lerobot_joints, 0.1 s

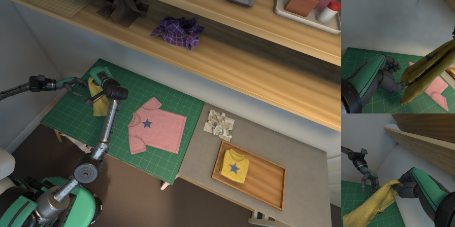R joints 136 30 -64 37 124 -81 -41, 689 -175 361, 24 47 -85, 40 75 53, 0, tips 27 51 121, 18 62 126, 5 47 121, -12 51 122, -27 53 109. L joints 114 34 -73 87 83 -40 76, 690 -47 190, 3 -86 -50, -100 0 -6, 39, tips 15 -20 124, 21 -73 125, 4 -74 125, -13 -74 122, -28 -75 109. Torso joints 79. Base. Camera 325 -625 1007, 48 9 -87, 39 -91 12
{"right_j1.pos": 136.2, "right_j2.pos": 30.0, "right_j3.pos": -64.1, "right_j4.pos": 36.6, "right_j5.pos": 123.6, "right_j6.pos": -80.9, "right_j7.pos": -40.7, "right_grip.pos": 0, "right_thumb_x.pos": 27.3, "right_thumb_y.pos": 50.7, "right_thumb_z.pos": 120.8, "right_index_x.pos": 17.7, "right_index_y.pos": 62.2, "right_index_z.pos": 126.3, "right_middle_x.pos": 4.6, "right_middle_y.pos": 47.0, "right_middle_z.pos": 120.7, "right_ring_x.pos": -12.5, "right_ring_y.pos": 50.7, "right_ring_z.pos": 121.8, "right_little_x.pos": -27.2, "right_little_y.pos": 53.0, "right_little_z.pos": 109.2, "left_j1.pos": 113.9, "left_j2.pos": 34.1, "left_j3.pos": -73.1, "left_j4.pos": 87.2, "left_j5.pos": 83.1, "left_j6.pos": -40.2, "left_j7.pos": 76.0, "left_grip.pos": 41, "left_thumb_x.pos": 15.1, "left_thumb_y.pos": -19.9, "left_thumb_z.pos": 124.3, "left_index_x.pos": 20.9, "left_index_y.pos": -73.3, "left_index_z.pos": 125.4, "left_middle_x.pos": 4.0, "left_middle_y.pos": -74.3, "left_middle_z.pos": 125.0, "left_ring_x.pos": -12.8, "left_ring_y.pos": -73.6, "left_ring_z.pos": 121.9, "left_little_x.pos": -27.6, "left_little_y.pos": -75.4, "left_little_z.pos": 109.2, "t1.pos": 79.1, "forward.pos": 0.0, "left.pos": 0.0, "turn_left.pos": 0.0}

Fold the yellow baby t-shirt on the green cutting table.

{"right_j1.pos": 136.2, "right_j2.pos": 30.0, "right_j3.pos": -64.1, "right_j4.pos": 36.4, "right_j5.pos": 123.6, "right_j6.pos": -81.0, "right_j7.pos": -40.7, "right_grip.pos": 0, "right_thumb_x.pos": 21.0, "right_thumb_y.pos": 78.1, "right_thumb_z.pos": 102.8, "right_index_x.pos": 20.0, "right_index_y.pos": 35.1, "right_index_z.pos": 115.1, "right_middle_x.pos": 4.7, "right_middle_y.pos": 46.5, "right_middle_z.pos": 120.5, "right_ring_x.pos": -12.5, "right_ring_y.pos": 51.3, "right_ring_z.pos": 121.7, "right_little_x.pos": -27.2, "right_little_y.pos": 53.6, "right_little_z.pos": 109.2, "left_j1.pos": 114.8, "left_j2.pos": 31.3, "left_j3.pos": -74.9, "left_j4.pos": 86.2, "left_j5.pos": 81.6, "left_j6.pos": -37.9, "left_j7.pos": 80.2, "left_grip.pos": 30, "left_thumb_x.pos": 15.7, "left_thumb_y.pos": -24.6, "left_thumb_z.pos": 123.3, "left_index_x.pos": 20.9, "left_index_y.pos": -70.1, "left_index_z.pos": 124.9, "left_middle_x.pos": 4.0, "left_middle_y.pos": -72.6, "left_middle_z.pos": 124.5, "left_ring_x.pos": -12.8, "left_ring_y.pos": -74.1, "left_ring_z.pos": 121.9, "left_little_x.pos": -27.6, "left_little_y.pos": -75.0, "left_little_z.pos": 109.3, "t1.pos": 79.1, "forward.pos": 0.1, "left.pos": 0.1, "turn_left.pos": 0.0}
